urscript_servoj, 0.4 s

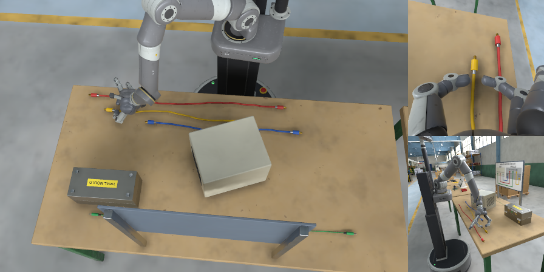R joints 50 50 9 114 80 -46 65, 397 -500 883, -4 -68 -74, -99 -9 13, 22, tips 0 -24 158, 30 125 157, 0 21 160, -30 125 157. Torso joints 848. Base. Camera 1115 97 2408, -39 -11 -91, -19 98 -3
servoj([0.8650, 0.8751, 0.1489, 1.9954, 1.3931, -0.8080, 1.1353])
rq_move(218)
set_thumb([0.000, -0.024, 0.158])
set_index([0.030, 0.125, 0.157])
set_middle([0.000, 0.021, 0.160])
set_ring([-0.030, 0.125, 0.157])
set_torso([0.848])
set_base([0.000, 0.000, 0.0000])

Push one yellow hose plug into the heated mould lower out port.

servoj([0.8708, 0.8966, 0.1426, 1.9692, 1.3815, -0.7992, 1.1298])
set_middle([0.000, 0.022, 0.160])
